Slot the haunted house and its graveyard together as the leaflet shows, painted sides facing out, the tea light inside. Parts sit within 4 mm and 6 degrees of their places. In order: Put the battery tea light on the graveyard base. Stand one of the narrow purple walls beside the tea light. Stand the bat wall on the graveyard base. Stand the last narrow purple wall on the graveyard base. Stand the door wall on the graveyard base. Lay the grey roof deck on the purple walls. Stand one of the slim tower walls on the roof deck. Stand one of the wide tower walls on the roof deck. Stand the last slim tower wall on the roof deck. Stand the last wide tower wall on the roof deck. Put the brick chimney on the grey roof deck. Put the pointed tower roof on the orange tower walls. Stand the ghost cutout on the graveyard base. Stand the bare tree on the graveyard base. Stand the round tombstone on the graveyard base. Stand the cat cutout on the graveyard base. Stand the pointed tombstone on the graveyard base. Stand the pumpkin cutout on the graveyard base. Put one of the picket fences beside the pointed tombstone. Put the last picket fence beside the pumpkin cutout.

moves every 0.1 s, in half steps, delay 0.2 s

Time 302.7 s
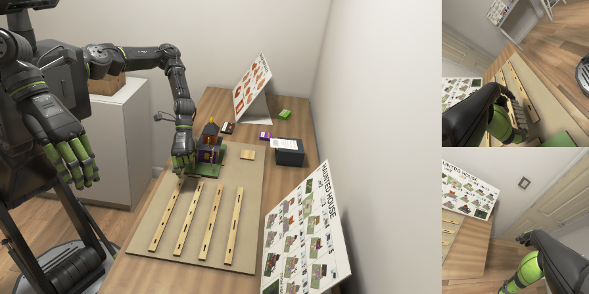C531 R436592378500600501583501444096t515488623i521606624m504606625r487607622l472604602e352581373 L475678511518598497516500599044t515494624i515412625m507457569r490459561l478460555e447601600

L486504597
L488506586
L487510573
L490512557e470488516
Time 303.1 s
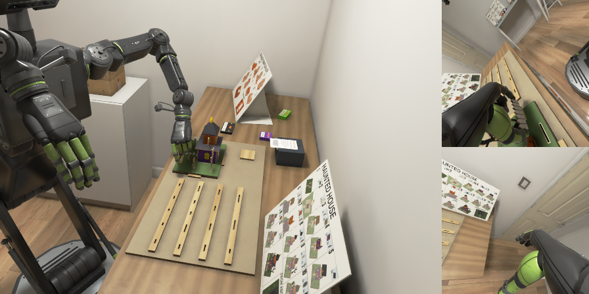C531 R436591378500600500583501444096t515488623i521606624m504606625r487607622l472604602e352581373 L472679532517598497515500599044t515494624i515412625m507457569r490459561l478460555e436590609

L493516532
L497518514
L498512504
hold
